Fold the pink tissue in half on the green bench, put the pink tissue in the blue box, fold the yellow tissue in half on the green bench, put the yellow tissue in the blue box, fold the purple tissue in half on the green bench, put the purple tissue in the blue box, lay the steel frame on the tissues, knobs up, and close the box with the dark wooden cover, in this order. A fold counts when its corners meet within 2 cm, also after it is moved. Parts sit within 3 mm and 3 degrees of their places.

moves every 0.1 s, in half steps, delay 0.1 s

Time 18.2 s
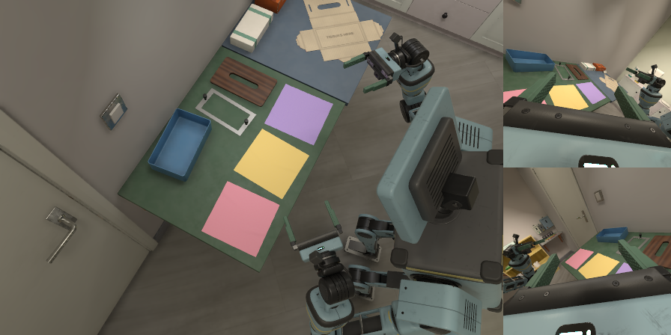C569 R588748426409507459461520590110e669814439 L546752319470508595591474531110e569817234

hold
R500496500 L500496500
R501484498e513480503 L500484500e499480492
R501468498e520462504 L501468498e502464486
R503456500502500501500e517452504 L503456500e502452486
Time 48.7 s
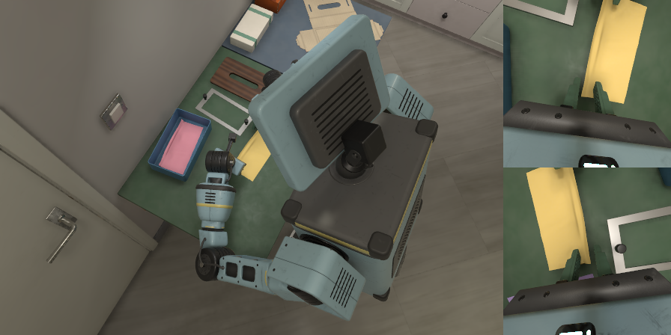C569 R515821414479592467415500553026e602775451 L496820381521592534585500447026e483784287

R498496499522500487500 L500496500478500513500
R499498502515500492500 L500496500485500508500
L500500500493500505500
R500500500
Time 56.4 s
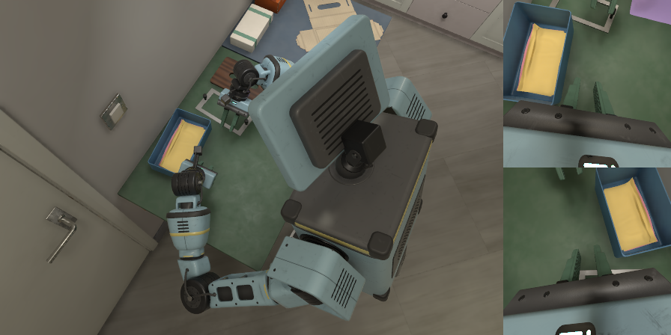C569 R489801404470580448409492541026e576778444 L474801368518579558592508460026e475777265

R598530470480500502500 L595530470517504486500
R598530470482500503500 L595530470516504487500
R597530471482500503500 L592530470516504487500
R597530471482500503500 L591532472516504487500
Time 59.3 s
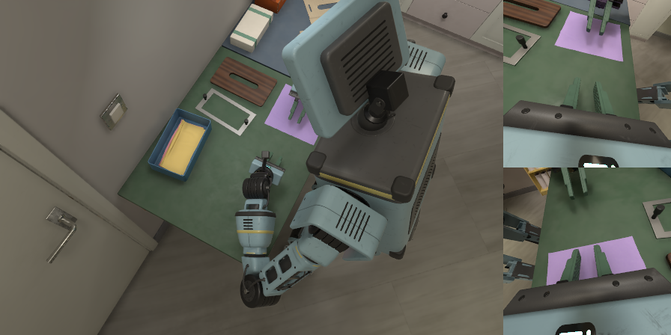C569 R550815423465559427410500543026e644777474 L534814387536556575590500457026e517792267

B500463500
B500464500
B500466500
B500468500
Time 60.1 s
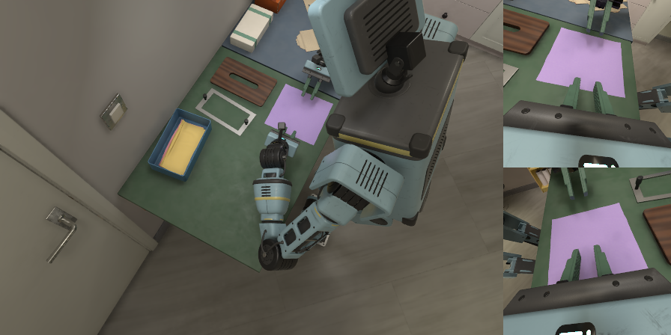C569 R563815449465559427410500543026e658777500 L547814412536556575590500457026e530792293

B500485500
B500489500
B500493500
hold
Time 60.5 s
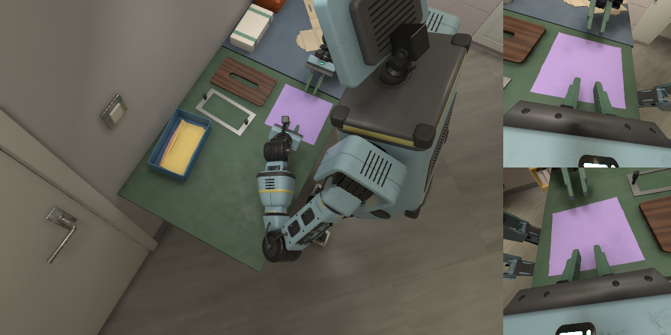C569 R566815454465559427410500543026e661777506 L550814417536556575590500457026e533792299

hold
R498502499 L498502499
R500516500 L500518500
R502532501 L502534501
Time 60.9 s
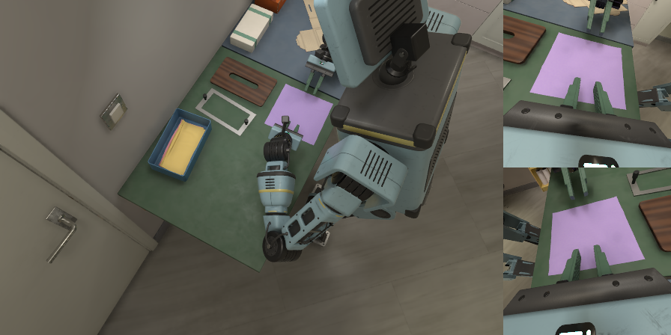C569 R566815454465559427410500543026e661777506 L550815417536556575590500457026e533792300

R502536501 L502538501
R499530502 L500530500
R500524500 L500524500
R500518500 L499518502
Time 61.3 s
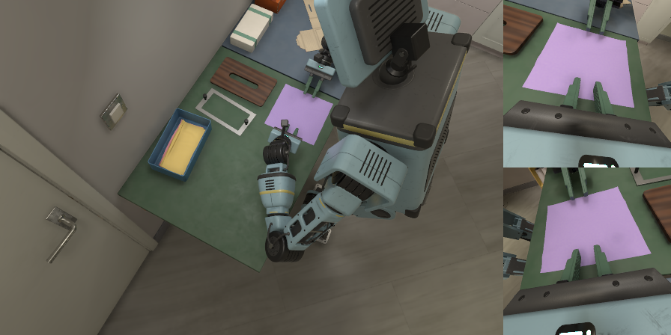C569 R566822454465559427410500543026e661780504 L550822418536556575590500457026e535793300

R500510500 L500512500
R502506501500500500500
hold
hold
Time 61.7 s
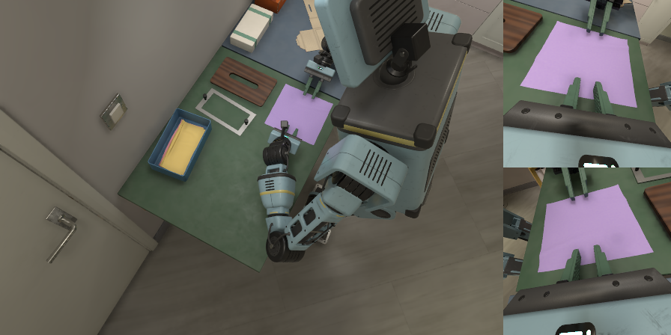C569 R566823454465558427410500543026e661781504 L550823418536555575590500457026e536793300

hold
R499506502501500498495 L498506499499500502495
R499506502501500498490 L498506499499500502490
hold
R502504501501500498496 L500506500497500500496
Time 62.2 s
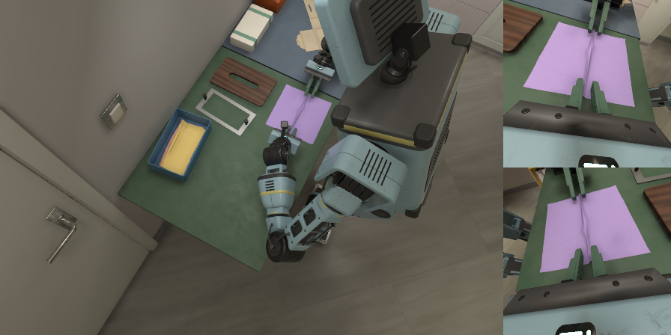C569 R566823454465558427410500543016e661781504 L550823418536555575590500457016e536793300

hold
R502504501500500500494 L498504499499500502494
R502504501501500498494 L498504499499500502494
R500504500501500498495
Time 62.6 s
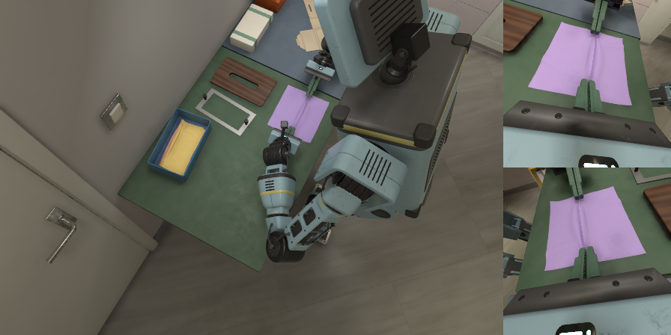C569 R566823454465558427410500543002e662781504 L550823418536555575590500457002e536793300

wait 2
R502502501 L500502500
R502498501 L500500500
R500488500500500500500 L500490500500500500500
R500480500 L500480500
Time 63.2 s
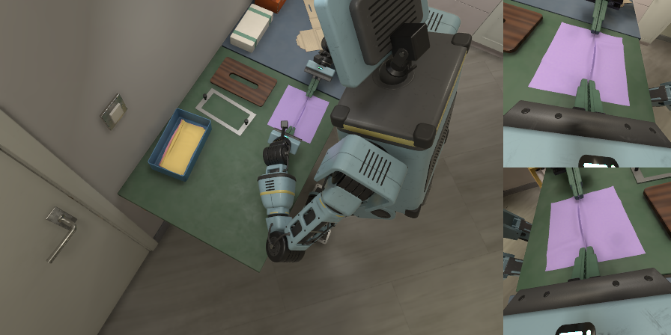C569 R566823454465558427410500543001e662781504 L550823418536555575590500457002e536793300

R500484500 L500482500
hold
hold
hold
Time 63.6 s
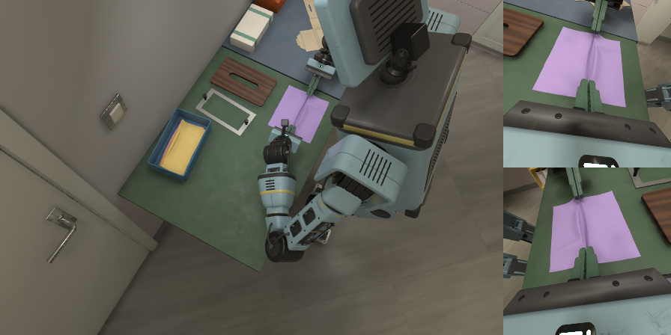C569 R566820454465558427410500543001e662779505 L550820418536555575590500457002e535793300

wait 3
R505474497498500496500 L505474497498500496500
R512446495498500490500 L511446493494500492500
R519426493494500485500 L518426491492500485500
R523418488491500480500 L525418489490500481500
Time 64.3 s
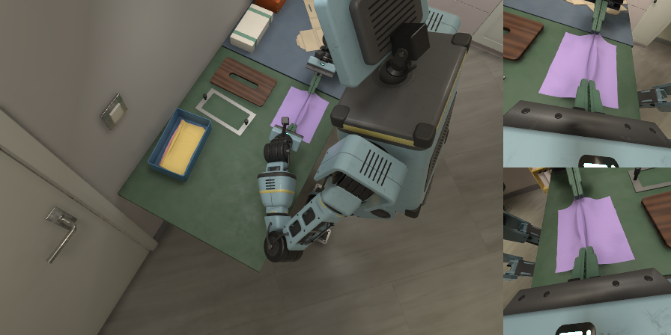C569 R567815454467559426410503543001e662777507 L551814417537556574590497457002e534792300

R527414486488500477500 L526414488490500478500
R525420489488500477500 L525420489489502475500
R508452496491498482500 L508452496491502480500
R489488504495498488500 L491490505495500488500
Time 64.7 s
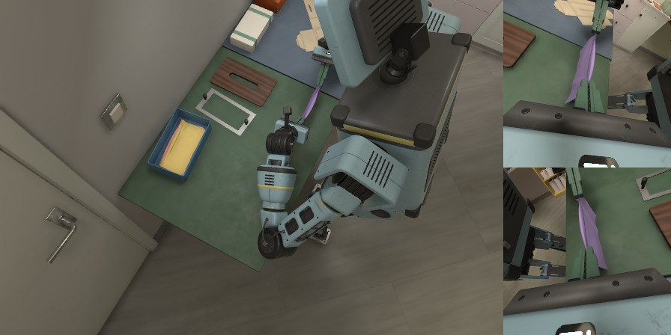C569 R573797451476558422412521543001e661769513 L556797415546555570588479458002e529790303

R475514511495500493500 L475514511
R469526516 L469526516500500497500
R461534519 L461534519
R452538523502500501500 L454538521500500503500
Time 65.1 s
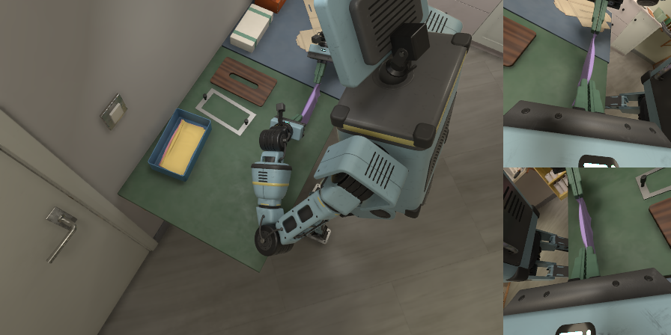C569 R568798453479556420413527542001e655773512 L552798417549554568587473458002e527790305

R448540525502500504500 L448540525502500507500
R447542526504500508500 L447542526504500508500
R448546525507500514500 L447544526505500512500
R448548525509500518500 L448546525509500518500
